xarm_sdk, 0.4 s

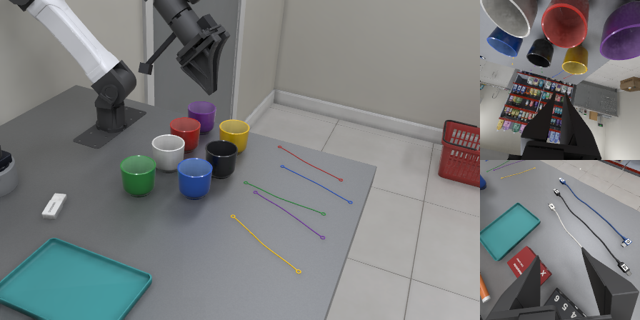R 339 -356 120, 48 50 -72, 77 -63 8, 75. L 295 316 147, 74 -6 -67, 1 100 -8, 15. Camera 681 -534 569, -29 79 -53, 92 38 8
right.set_servo_cartesian([338.8, -355.9, 119.5, 174.0, -43.5, 54.7])
right.set_gripper_position(850)
left.set_servo_cartesian([295.4, 316.0, 147.0, -173.1, 47.4, -175.4])
left.set_gripper_position(175)

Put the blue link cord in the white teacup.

left.set_servo_cartesian([383.9, 316.7, 124.4, -175.4, 47.7, -189.1])
